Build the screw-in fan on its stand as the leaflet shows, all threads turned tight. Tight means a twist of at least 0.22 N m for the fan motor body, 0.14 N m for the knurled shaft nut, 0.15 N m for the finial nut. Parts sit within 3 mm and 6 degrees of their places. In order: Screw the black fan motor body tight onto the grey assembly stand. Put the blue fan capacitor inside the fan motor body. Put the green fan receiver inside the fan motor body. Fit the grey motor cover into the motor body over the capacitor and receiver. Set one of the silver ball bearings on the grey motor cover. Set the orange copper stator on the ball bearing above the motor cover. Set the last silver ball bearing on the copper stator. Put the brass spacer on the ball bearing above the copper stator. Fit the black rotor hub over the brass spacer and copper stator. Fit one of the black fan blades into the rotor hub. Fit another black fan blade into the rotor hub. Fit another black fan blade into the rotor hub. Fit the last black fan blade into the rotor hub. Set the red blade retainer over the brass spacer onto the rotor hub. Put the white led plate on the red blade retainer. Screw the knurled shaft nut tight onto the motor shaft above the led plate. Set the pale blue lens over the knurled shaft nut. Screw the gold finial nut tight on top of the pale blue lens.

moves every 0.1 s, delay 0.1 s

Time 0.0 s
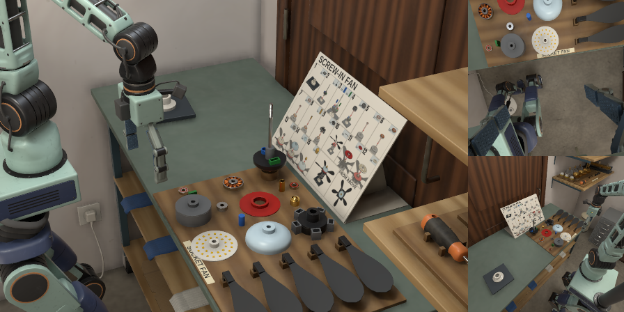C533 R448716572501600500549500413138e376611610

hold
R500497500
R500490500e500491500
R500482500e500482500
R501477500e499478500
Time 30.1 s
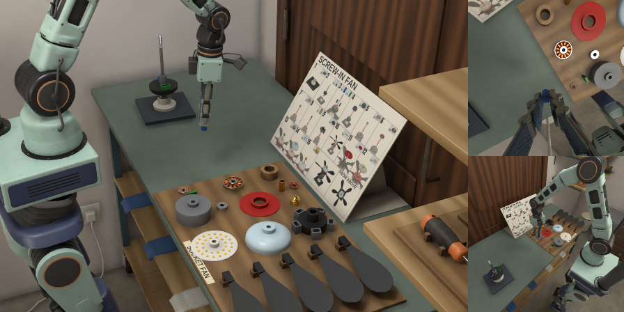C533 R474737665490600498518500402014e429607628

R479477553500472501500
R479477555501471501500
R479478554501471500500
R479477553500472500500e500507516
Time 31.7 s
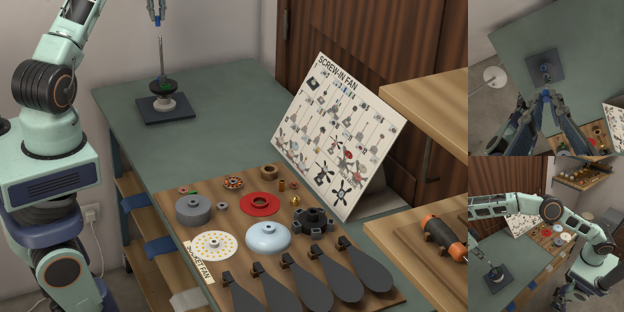C533 R438705755502599490596501528014e420636674

R499528507501497499500
R500527502
R500526500
R501526500
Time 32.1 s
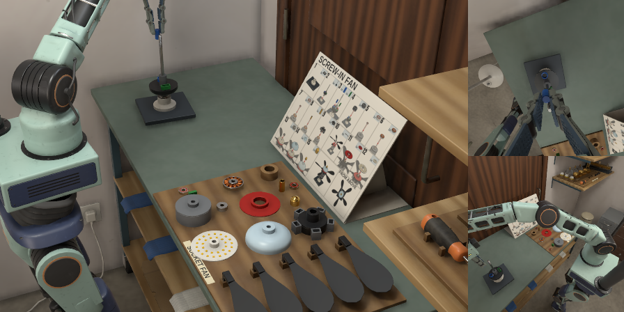C533 R437717758504599491594500533014e420642678

R501526500
R500527500
R499525500
R500525500
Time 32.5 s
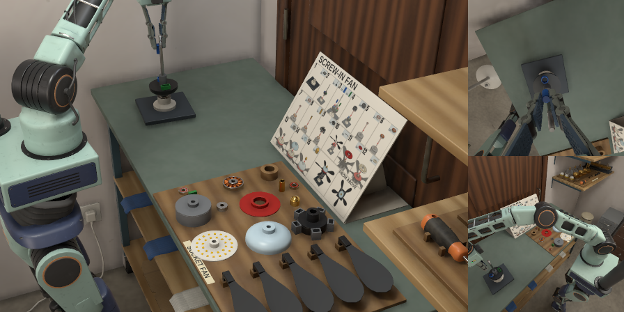C533 R437729758504599491594500533014e421644679

R500526500500499500500
R500526500
R500525500
R500522500
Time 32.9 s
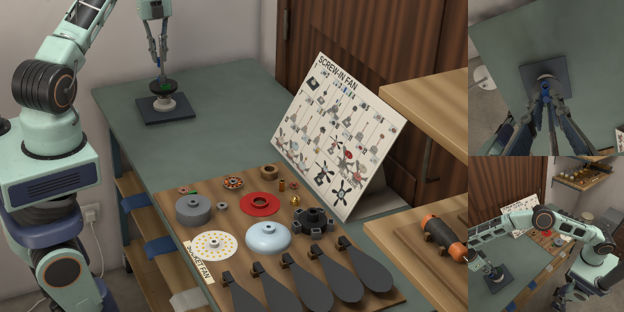C533 R437740758504599490594500534014e422648680

R500517500
R500509500
hold
hold
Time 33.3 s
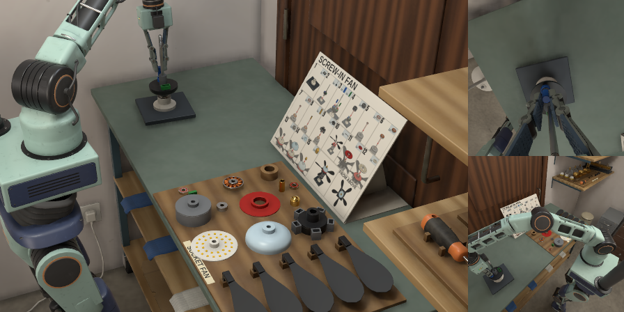C533 R437746758504599491594500534014e423651681

R500500500
hold
R500501500
R500502500
R500503500
R500505500
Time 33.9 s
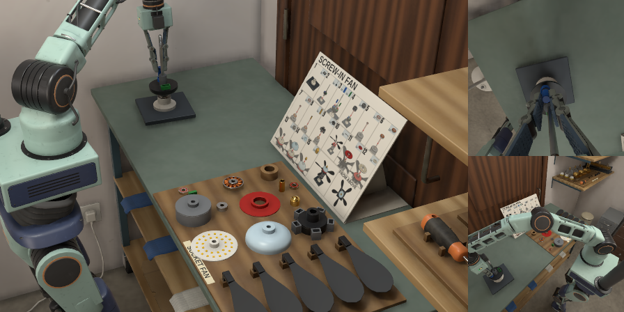C533 R437747758504599491594500534014e423651681

R500506500
R500506500
R500505500
R500505500
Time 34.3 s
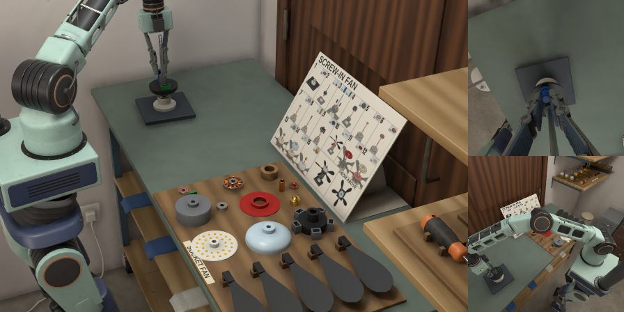C533 R437749758504599491594500534014e423652682

R500505500
R500505500
R500504500
hold
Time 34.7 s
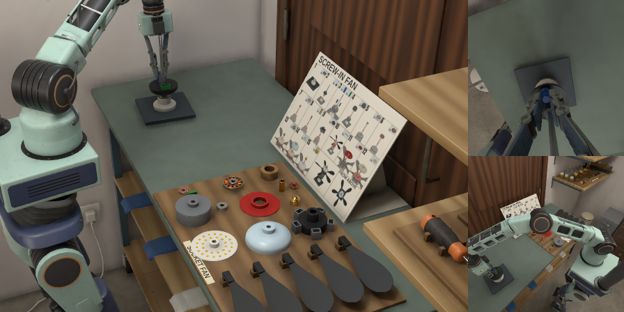C533 R437751758504599491594500534014e423653682

R500500500
hold
hold
hold
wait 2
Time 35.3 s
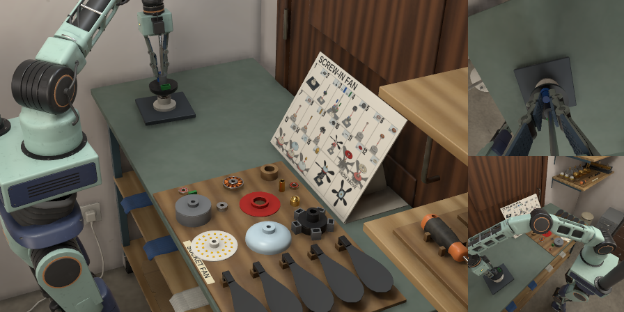C533 R437751758504599491594500534014e423653682

R500500500500500500519
hold
hold
hold
hold
